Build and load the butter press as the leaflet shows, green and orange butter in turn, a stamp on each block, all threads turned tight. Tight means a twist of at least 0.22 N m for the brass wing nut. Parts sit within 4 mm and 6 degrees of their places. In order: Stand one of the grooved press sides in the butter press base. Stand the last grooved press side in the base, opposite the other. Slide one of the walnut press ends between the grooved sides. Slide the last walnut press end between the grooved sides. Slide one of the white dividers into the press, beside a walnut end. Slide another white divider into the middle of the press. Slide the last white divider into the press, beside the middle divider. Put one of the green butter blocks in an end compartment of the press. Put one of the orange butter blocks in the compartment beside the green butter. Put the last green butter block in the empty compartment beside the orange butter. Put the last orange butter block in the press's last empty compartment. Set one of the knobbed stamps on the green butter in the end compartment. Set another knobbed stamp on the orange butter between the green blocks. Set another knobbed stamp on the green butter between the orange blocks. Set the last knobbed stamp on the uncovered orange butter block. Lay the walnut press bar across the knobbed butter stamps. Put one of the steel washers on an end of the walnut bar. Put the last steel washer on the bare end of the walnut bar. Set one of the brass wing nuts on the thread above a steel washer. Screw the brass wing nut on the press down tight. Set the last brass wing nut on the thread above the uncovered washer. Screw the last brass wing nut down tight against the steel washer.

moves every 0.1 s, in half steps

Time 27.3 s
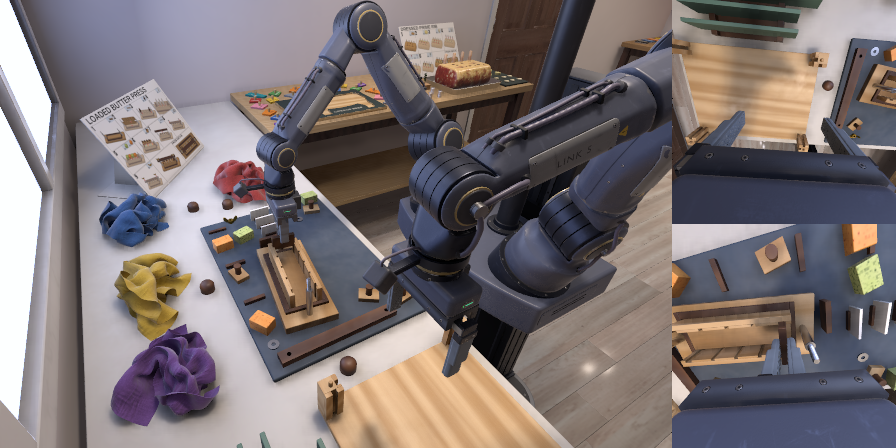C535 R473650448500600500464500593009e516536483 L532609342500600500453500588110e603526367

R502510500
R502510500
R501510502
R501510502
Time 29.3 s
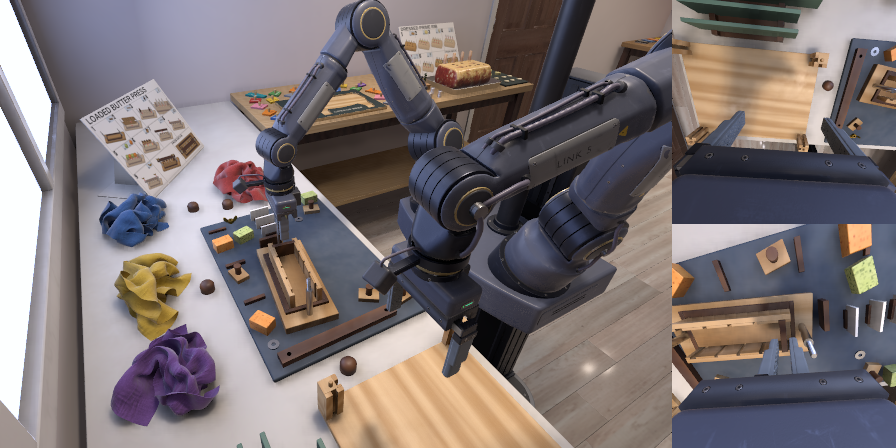C535 R473644448500600500464500593015e518535484 L532609342500600500453500588110e603526367

R489418522505496489500
R472434541508492483500
R457462562509492481500
R453496569509492481500
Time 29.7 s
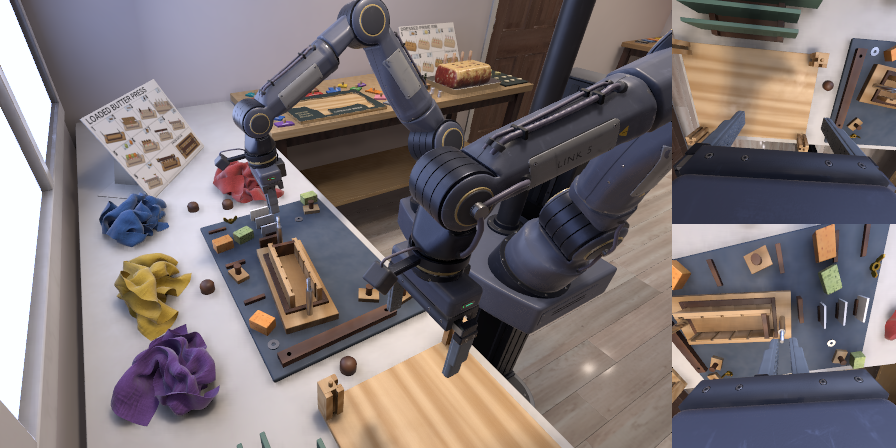C535 R465633458512599505459500591015e518535489 L532609342500600500453500588110e603526367

R464538557509492481500
R479570536508492483500
R492588517506496491500
R499584506
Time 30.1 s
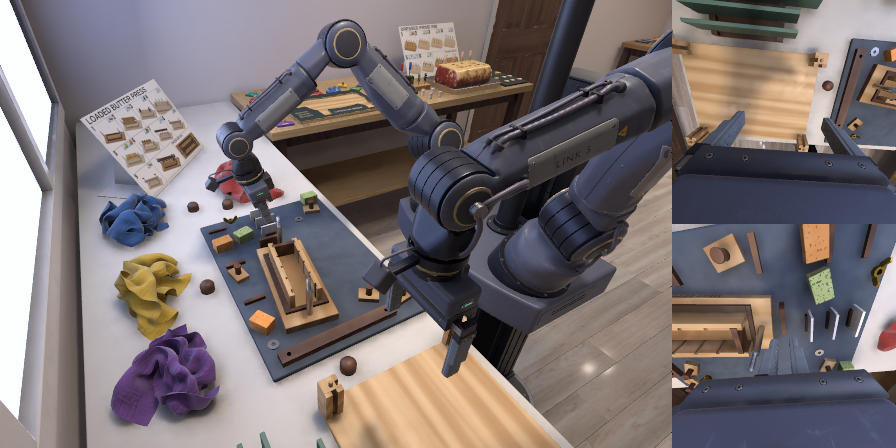C535 R461648464521597511455500589015e507545486 L532609342500600500453500588110e603526367

R504562501500500500500
R502538500
R502516500
hold
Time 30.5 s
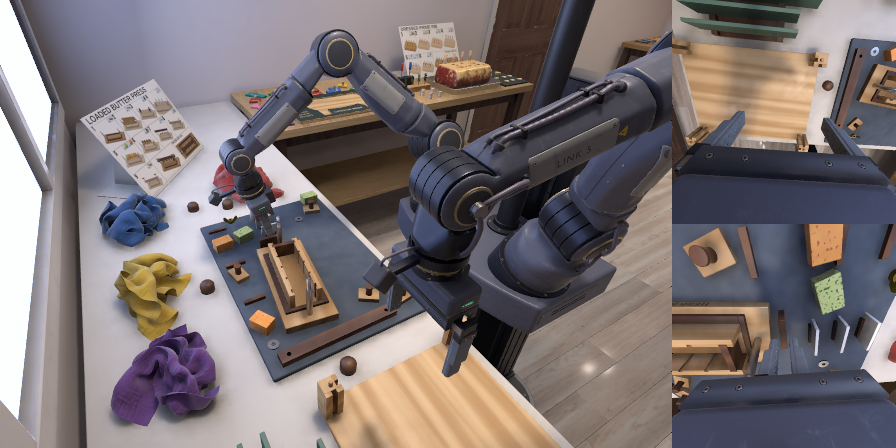C535 R461656464521597510455500589015e503549485 L532609342500600500453500588110e603526367

R502498500
hold
R502504500500498500500
R500516500
R500528498500496500500
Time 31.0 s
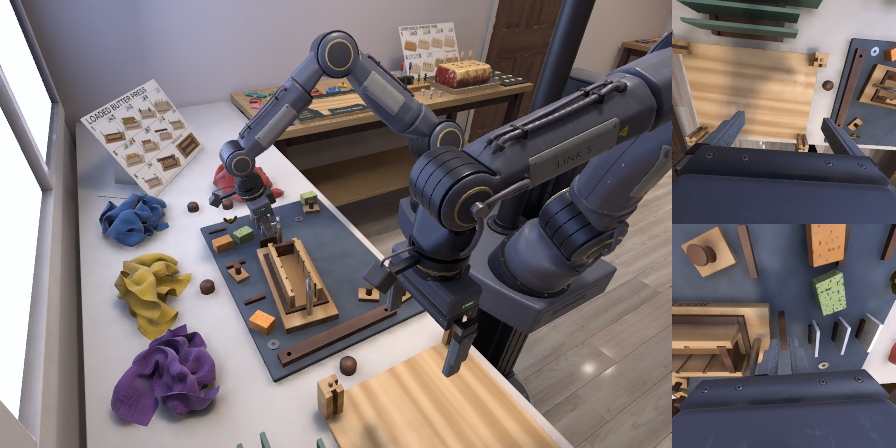C535 R461658464521597511454500589015e503550484 L532609342500600500453500588110e603526367

R500530500
R502522500
R501510502
hold
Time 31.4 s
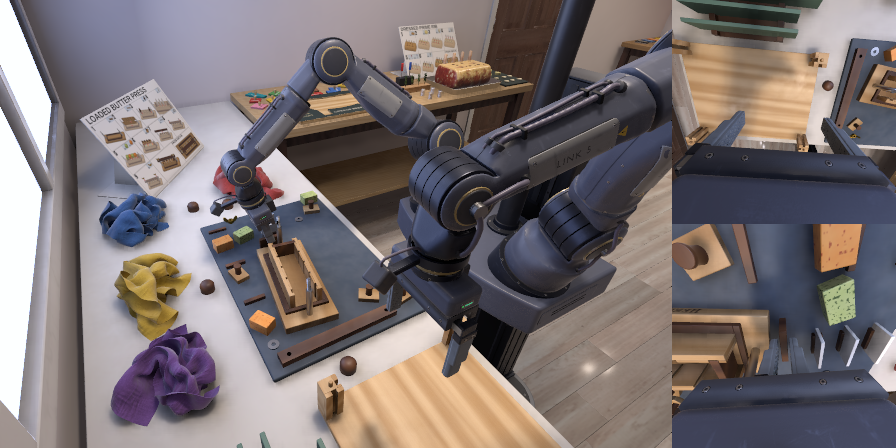C535 R461663464521597511453500588015e501553483 L532609342500600500453500588110e603526367

hold
R502498500500500500485
hold
hold
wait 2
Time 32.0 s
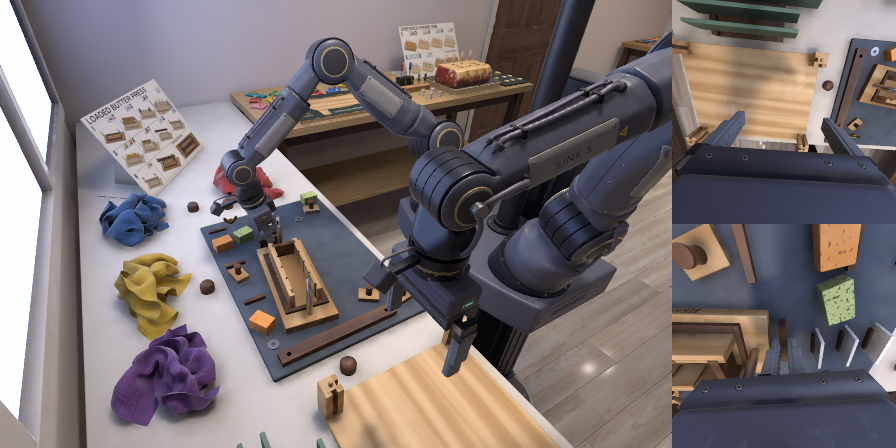C535 R461663464521597511453500588009e501553483 L532609342500600500453500588110e603526367

hold
R500492500
R500472500
R502446500
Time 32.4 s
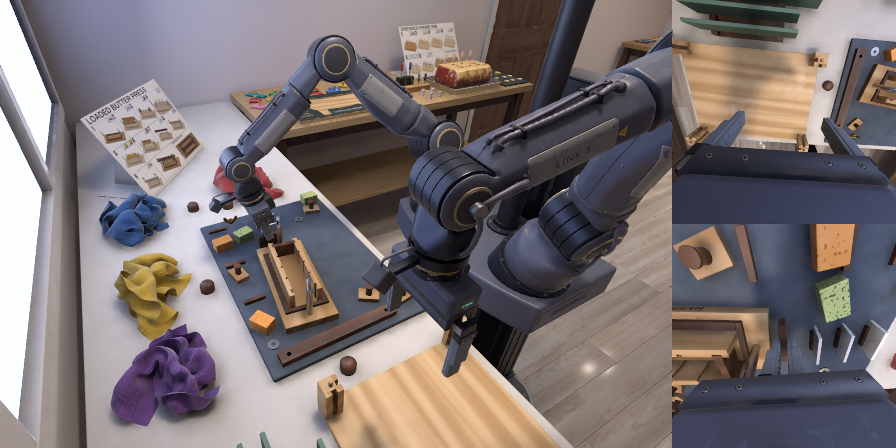C535 R461659464521597511453500588009e502552484 L532609342500600500453500588110e603526367

R504416501
R502398499
R503388495500502500500
R510396486499504498500
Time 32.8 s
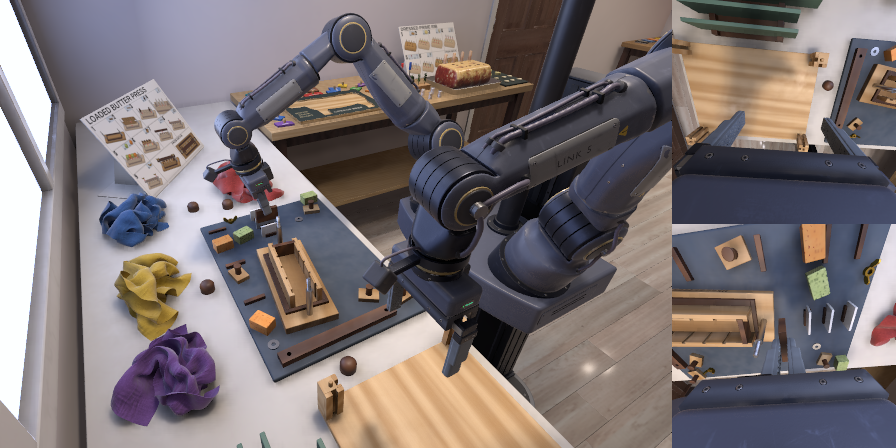C535 R461637463521597510454501589009e510542487 L532609342500600500453500588110e603526367

R522420458495504497500
R535450432495506497500
R545490414497506497500
R549520407495504497500
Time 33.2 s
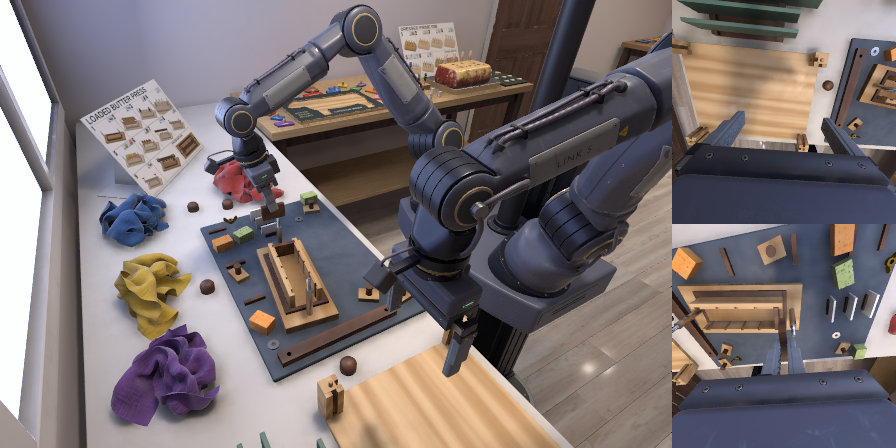C535 R469629448524597506457505590009e514538484 L532609342500600500453500588110e603526367

R552530401495504497500
R550530401494506499500
R550530403492506498500
R550530403492504498500
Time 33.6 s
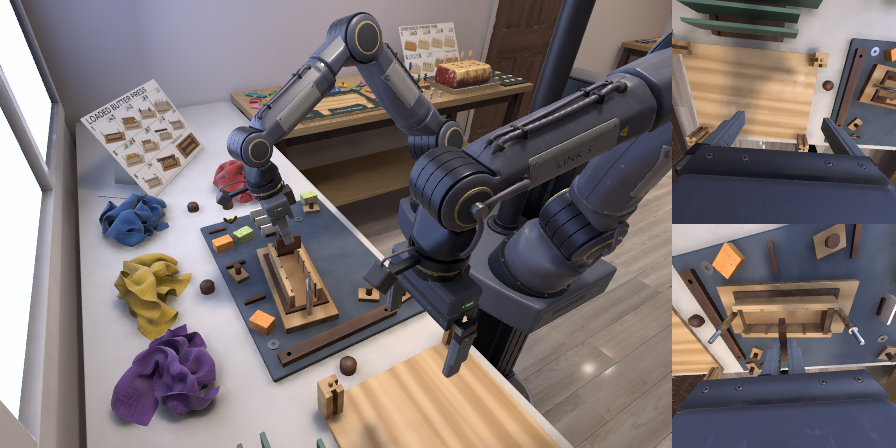C535 R480636426526597501461509592009e513540475 L532609342500600500453500588110e603526367

R547528406494504499500
R542528418494504499500
R530532441494504499500
R515528471
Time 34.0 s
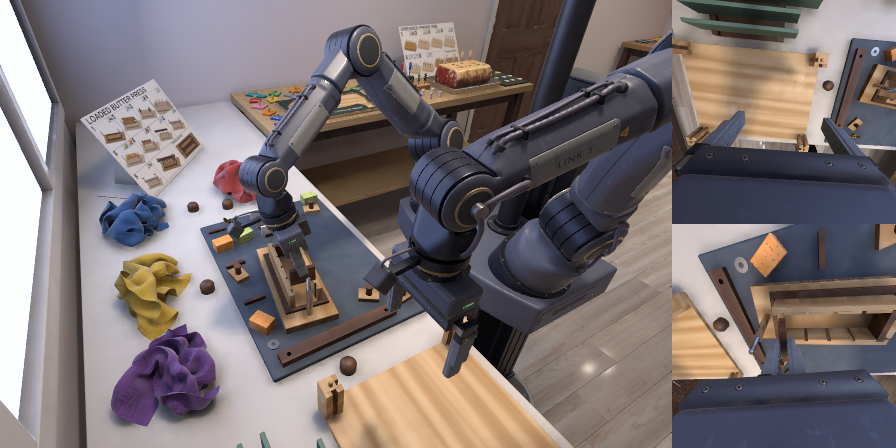C535 R487643410527596497463513592009e513545465 L532609342500600500453500588110e603526367

R506512491
R504502499
hold
hold
R500500502
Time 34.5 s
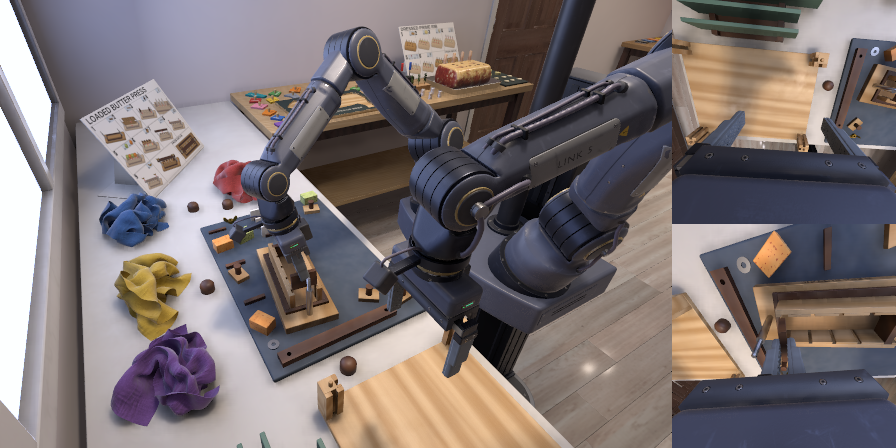C535 R488644409527596497464513592009e512545464 L532609342500600500453500588110e603526367

R501504502
R501508502500502500500
R501510502
R501508502
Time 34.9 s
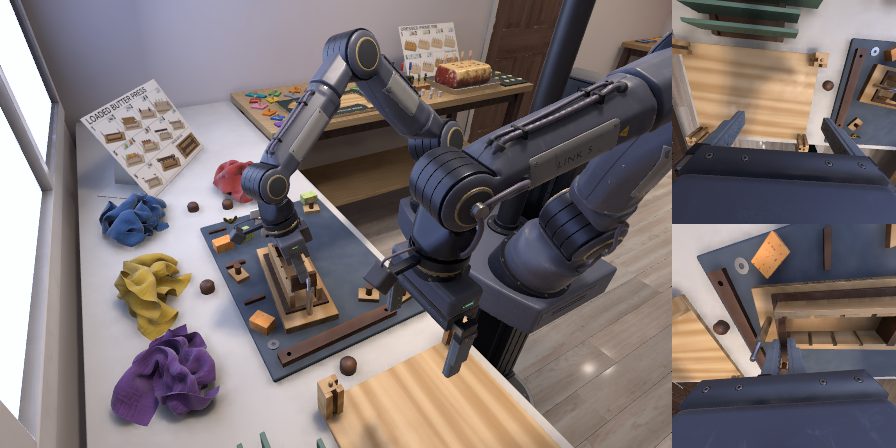C535 R488646409527596497464513592009e512546463 L532609342500600500453500588110e603526367

hold
R499500506
R499500504506500501500
R502502500513500505500
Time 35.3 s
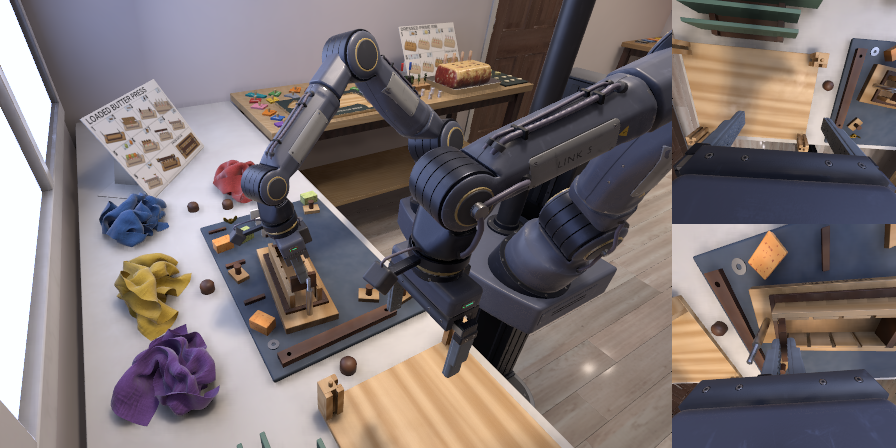C535 R487647410526596498464512593009e512546463 L532609342500600500453500588110e603526367

R503504497515500508500
R503506497515500508500
R502506499511500505500
R502508500
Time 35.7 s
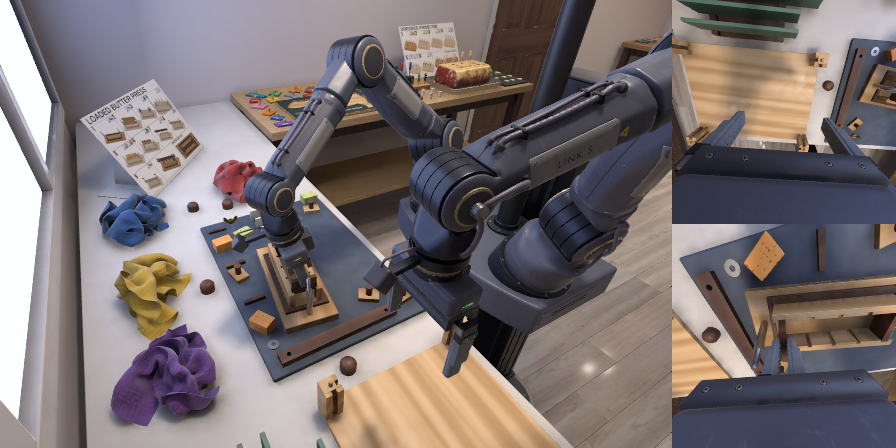C535 R488648409522597508464500593009e514548457 L532609342500600500453500588110e603526367

R501510502
R501510502
R501510502
R501510502
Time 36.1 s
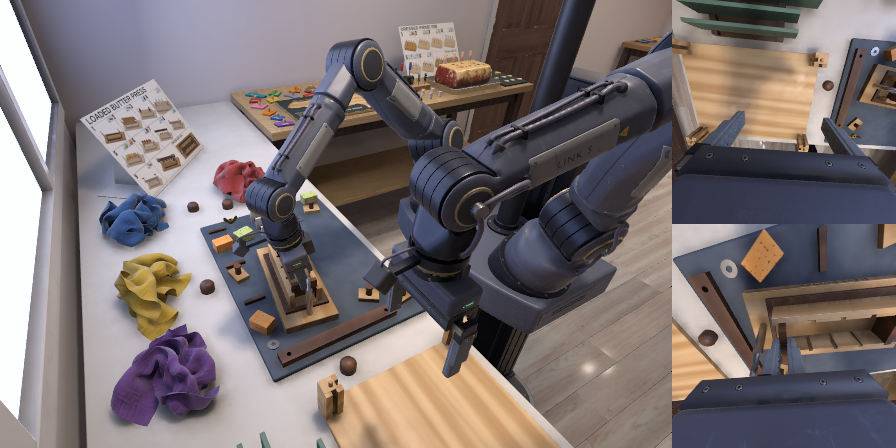C535 R488651409522597509464500593009e513549456 L532609342500600500453500588110e603526367

R502510500
R502510500
R500510502
R500510502
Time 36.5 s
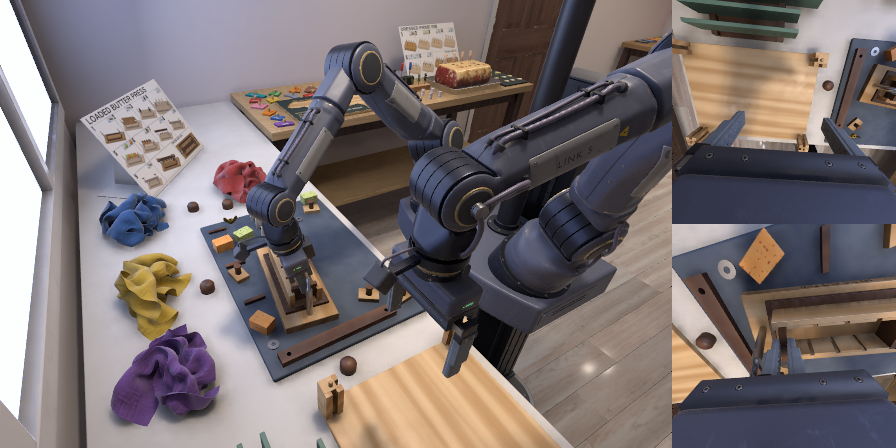C535 R488653409522597509464500593009e513550455 L532609342500600500453500588110e603526367

R501510502
R502510500
R502506500
R501502502
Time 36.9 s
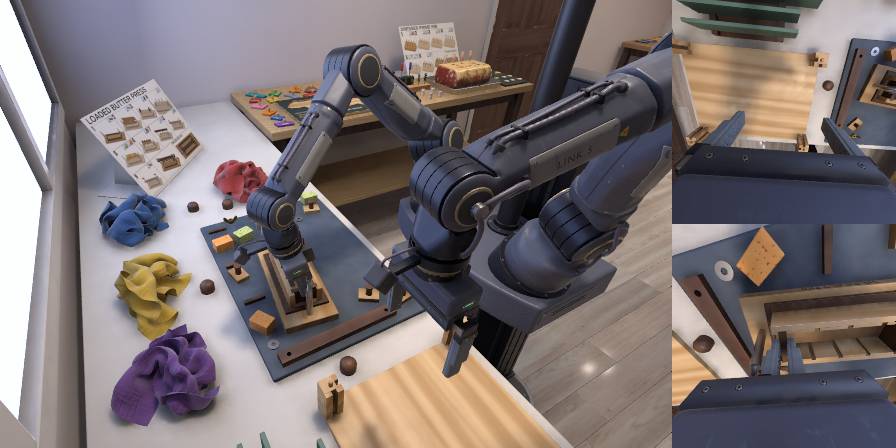C535 R488655409522597509464500593009e512551455 L532609342500600500453500588110e603526367

hold
hold
R501502502500500500510
R501502502500500500509
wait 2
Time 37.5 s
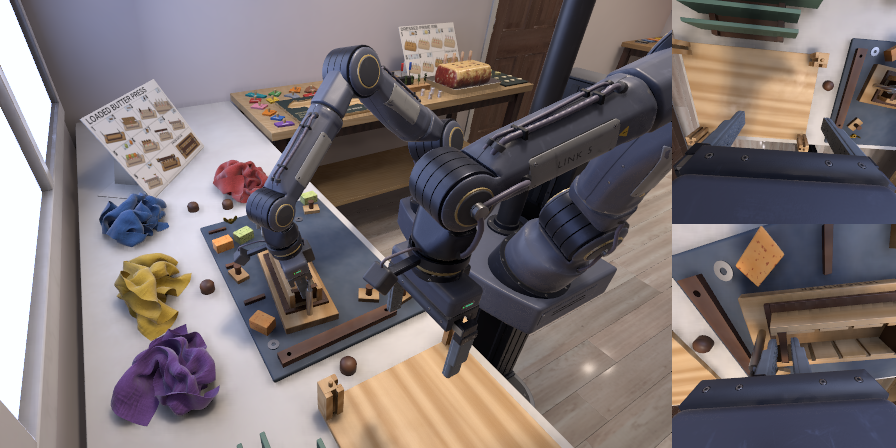C535 R488656409522597509464500593018e512551455 L532609342500600500453500588110e603526367

R502494500
R501474502
R498454510500498502505
R487444538499498504500
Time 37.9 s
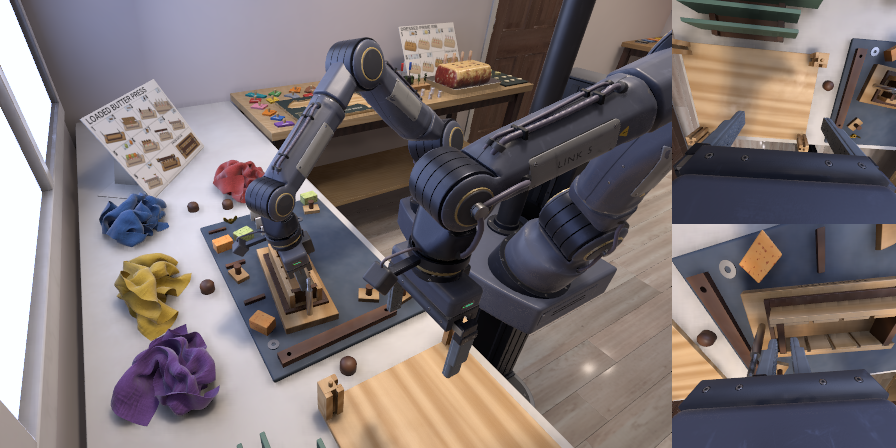C535 R487649411521597509463500593018e513548456 L532609342500600500453500588110e603526367

R476444568499496506500
R465450588497496505500e505460575
R463460594497496505500
R462466598496496507500
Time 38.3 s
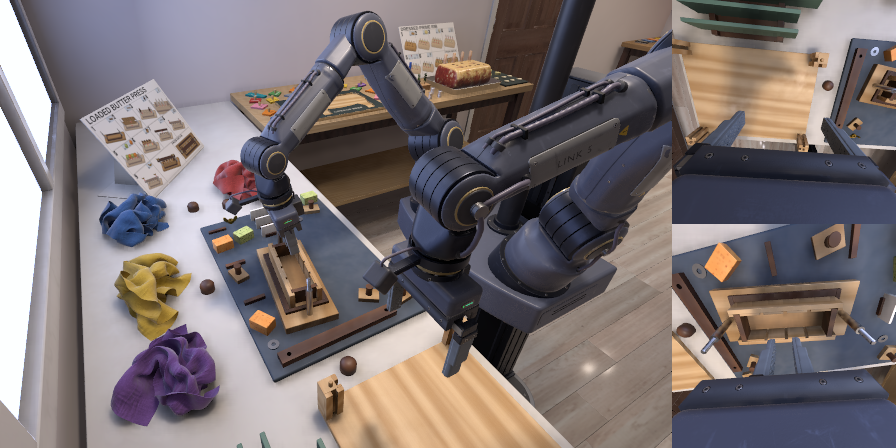C535 R479639430516598507461500592023e515539471 L532609342500600500453500588110e603526367

R465468596498496508500
R465468596499496506500
R462468598499496506500
R462470598497496505500
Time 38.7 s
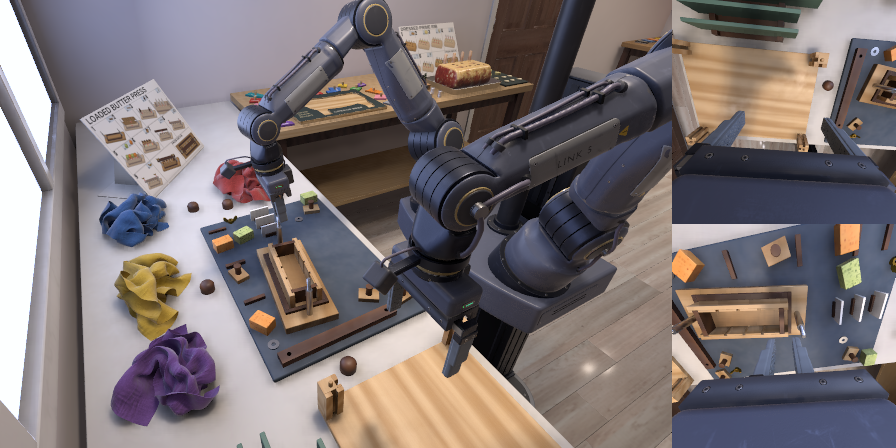C535 R471632451511599505458500591023e519534485 L532609342500600500453500588110e603526367

R462472598496496507500
R462488598498496508500
R465510595498494508500
R472544576497494505500
